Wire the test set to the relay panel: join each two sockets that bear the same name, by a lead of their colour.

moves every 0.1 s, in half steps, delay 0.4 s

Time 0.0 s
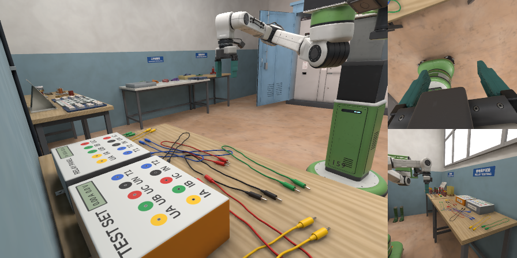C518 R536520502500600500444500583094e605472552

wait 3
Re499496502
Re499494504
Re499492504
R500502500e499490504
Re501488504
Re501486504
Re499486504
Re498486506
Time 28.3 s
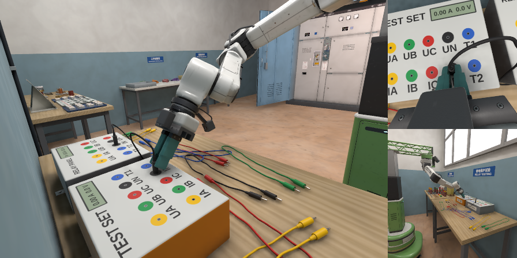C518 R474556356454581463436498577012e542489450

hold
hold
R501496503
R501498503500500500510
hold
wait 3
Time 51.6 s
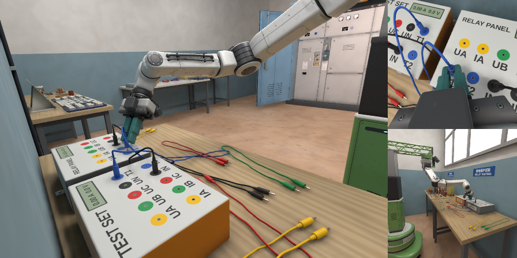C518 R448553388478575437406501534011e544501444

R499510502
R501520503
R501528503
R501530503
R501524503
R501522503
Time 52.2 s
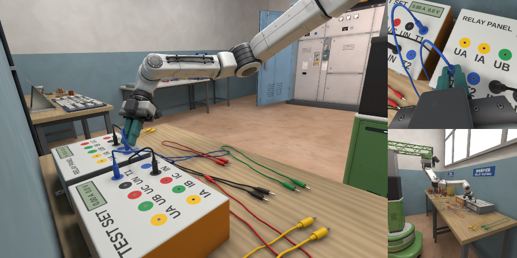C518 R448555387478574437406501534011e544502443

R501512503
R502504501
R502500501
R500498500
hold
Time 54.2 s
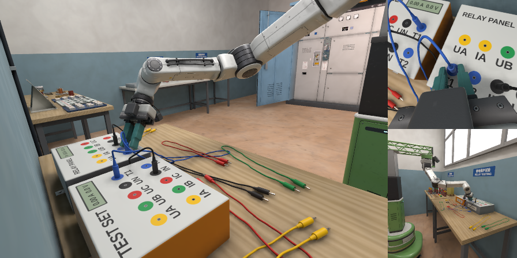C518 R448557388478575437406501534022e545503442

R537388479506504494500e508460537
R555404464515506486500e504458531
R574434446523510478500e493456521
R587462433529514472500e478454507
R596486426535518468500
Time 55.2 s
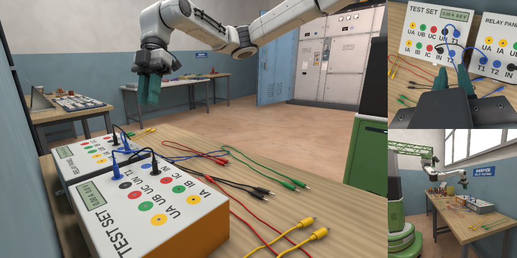C518 R471524376488590458412510546022e544485454

R596536428537518467500e444498406
R596542428537518467500e449500399
R595548430535518466500e451486393
R590552430535518466500e460494390
R587556433537520468500e476520388
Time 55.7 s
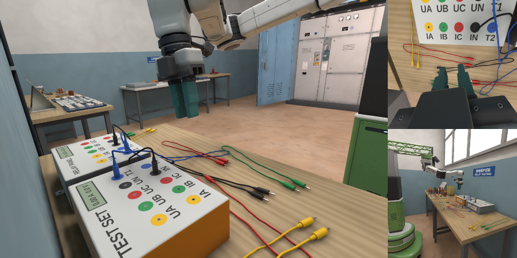C518 R494529358510599487424516563022e528479438

R587562435537520468500e491542387
R585568441535518468500e496530386
R583574446532516469500e505530391
R573578456526514475500e517544410
R564578468519510483500
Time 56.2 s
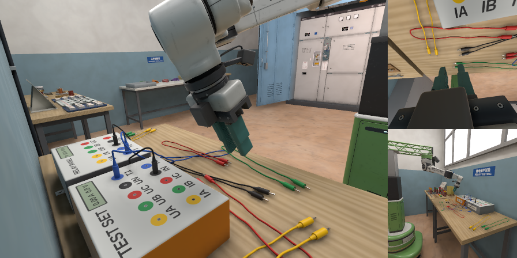C518 R521543338543588518442512581022e517479410

R551570482510506491500
R538556494503502497500
R519532500
hold
hold
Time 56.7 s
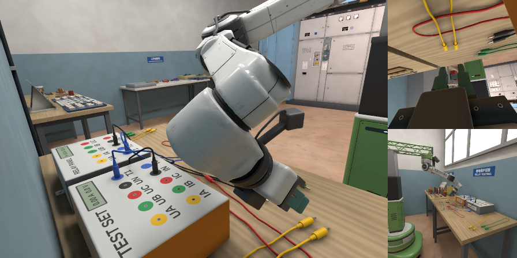C518 R542562325566568532455501590022e520490384

hold
hold
hold
R499498502
hold
hold
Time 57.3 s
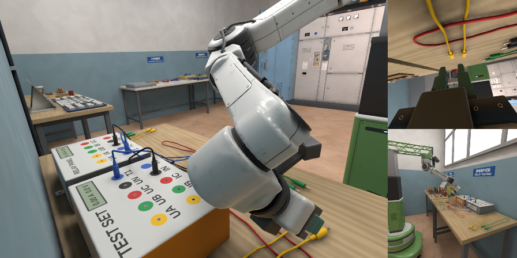C518 R547570324567567533456500590022e523496382

hold
R513512505
R526524511499500502500
R531530513499502504500
R530530513499502504500
R526530511e506512508
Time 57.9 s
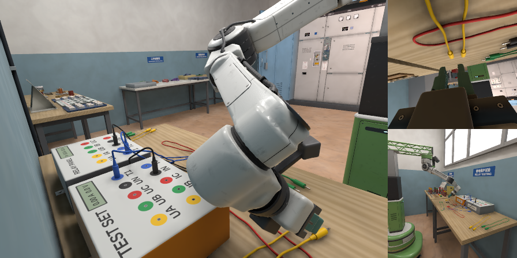C518 R547570324567567532456500590022e523496382

R520528509
R511520506
R505512504
hold
hold
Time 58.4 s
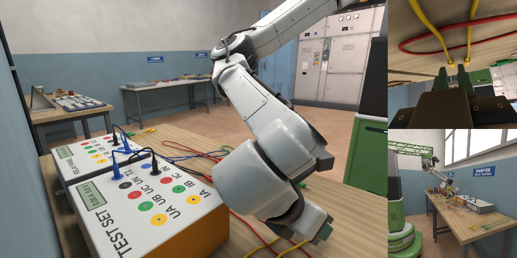C518 R554578327566568532457500590022e524500386

R500500500500500500478
hold
hold
R500498500
hold
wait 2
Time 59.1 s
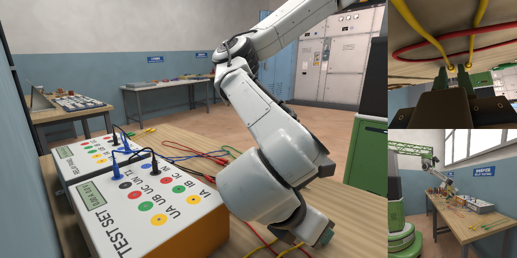C518 R555581328566568532457500590021e525501386

hold
R496468499499500502500
R488436498496500505500
R472412496488496517500
R459404496481494529500e464426547
R447404494475494540500
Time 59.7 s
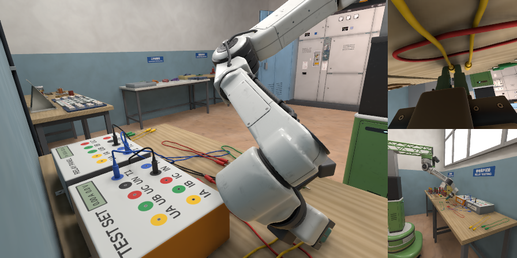C518 R555580328566568532457500590012e525501386

R439410491472494543500
R434416489471492545500
R427418489471492547500
R421420489471492547500
R417422488471492547500e495444549
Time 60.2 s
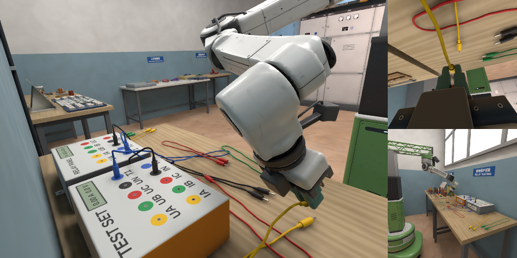C518 R546559327549584524454502589012e518486396

R411428488471492547500e500452549
R405432486469494546500e506468549
R399440486469494544500e511484548
R395450486471492547500e513496547
R390470487471492547500e517516546
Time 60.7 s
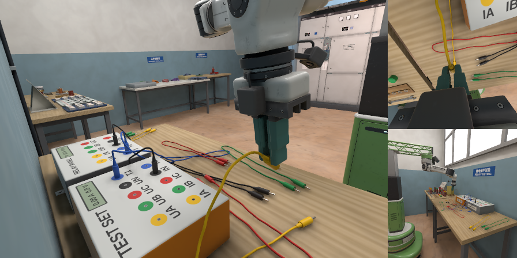C518 R527537324508600501446504584012e515470409

R390492487471492547500e523542544
R405536488473494541500e529578532
R427576489477496534500e536604523
R456598493486496523500e536600511
R477602498494498511500e530582498
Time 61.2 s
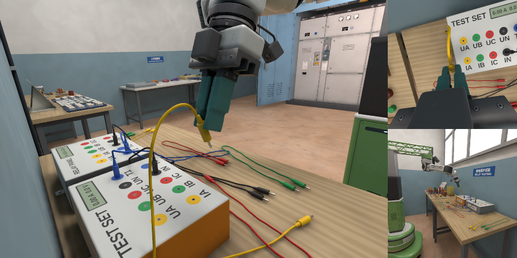C518 R500523320468591473439502579012e517466422

R492590499e524560493
R500570500e517542493
R502536501e510522495
R502514501
hold
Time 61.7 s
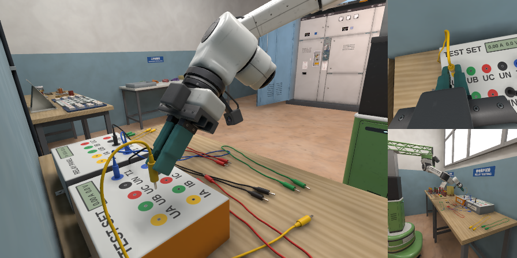C518 R483540318448575458436499576012e525487426

R500500500
hold
hold
R500504500
R499512502
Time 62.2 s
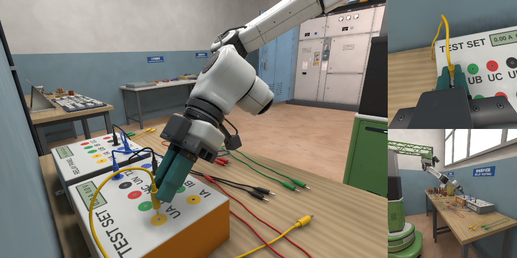C518 R482550318448575458436499577012e528493425

R501514503
R500512500
R500510500
R500510500
R500510500
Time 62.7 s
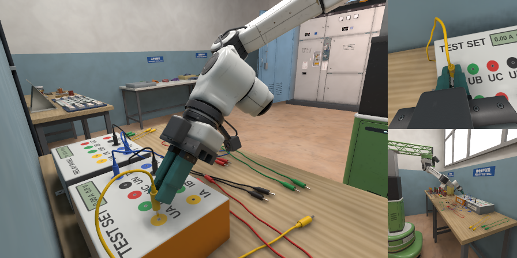C518 R482551318448575458436499577012e528494425

hold
hold
R500512500
R500522500
R502530501
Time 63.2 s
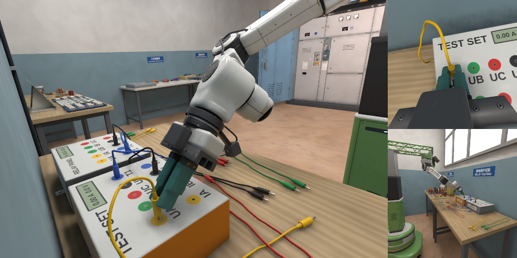C518 R482553318448575458436499577012e529495425

R501534503
R501532503
hold
R502510501e489488494
R500502500e485482495
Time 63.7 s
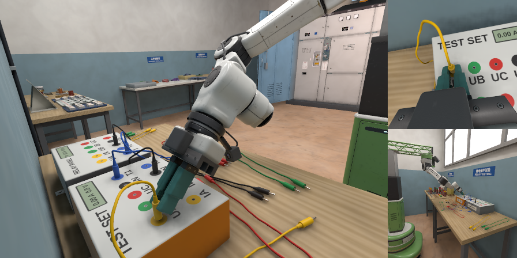C518 R482555318447573457436499577012e530498425

R500498500
R500496500
hold
hold
hold
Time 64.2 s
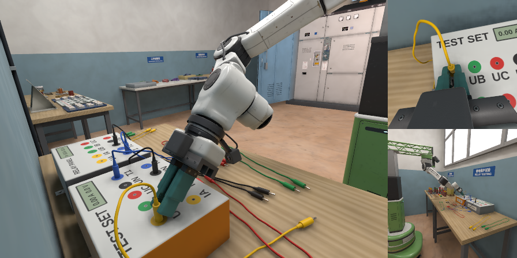C518 R482556318448574457436499577012e530498425

R498498499500500500511
hold
hold
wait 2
R502500501
hold
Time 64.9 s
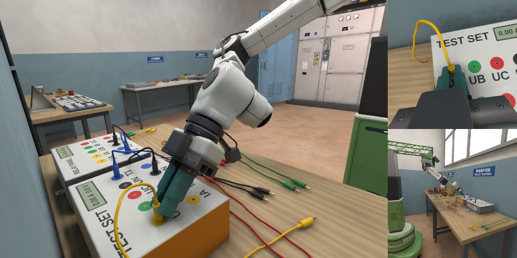C518 R482556318449575458436499577014e529497424

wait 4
R502500501
hold
hold
R500500500
hold
hold
R512472508
R523440519
R523406519e485444531
R519386511503500497500e472422520
R525382507511500487500e459398502
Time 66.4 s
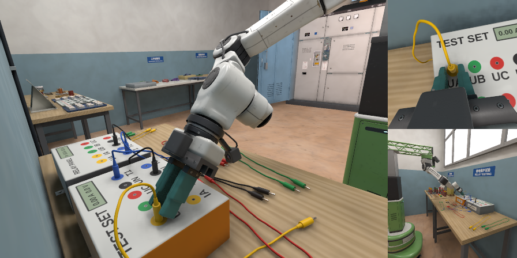C518 R482556318449575458436499577023e529497424

R538388505519500477500e453378483
R557404505528500468500e453370464
R575422505534500459500e459374447
R596448504537500456500e467396437
R611474503539500455500
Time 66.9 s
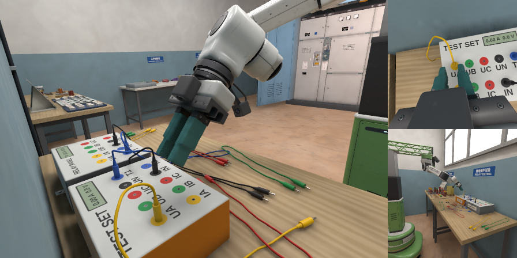C518 R488533322451578460436499577023e524481430

R613514504540498453500
R603550503538500452500
R585580505538500454500
R570594506538500454500
R559598508538500454500e498558421
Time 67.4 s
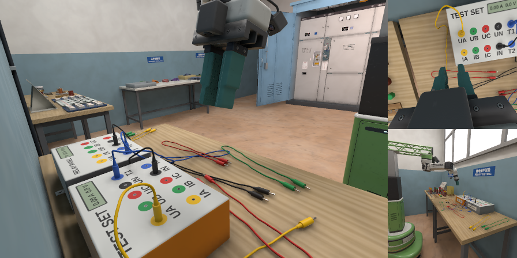C518 R509516323482597486436499577023e515453417

R552600508538500454500
R547600510537500456500
R545600512536500458500
R540596512532500463500
R538594513525500471500
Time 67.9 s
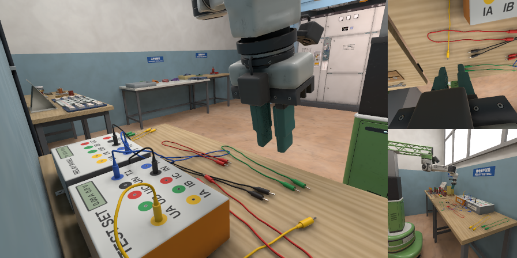C518 R531536325524595521435500576023e512463397

R531580515515500482500e525556464
R523558514506500494500
R511530510
R503510503
hold
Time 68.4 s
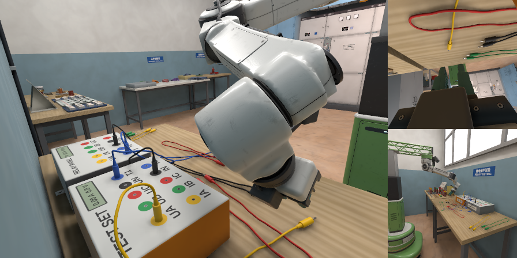C518 R542562328555570546435500576023e518485378

hold
hold
R511514510
R521528518
R528534523
R524532521497500501500
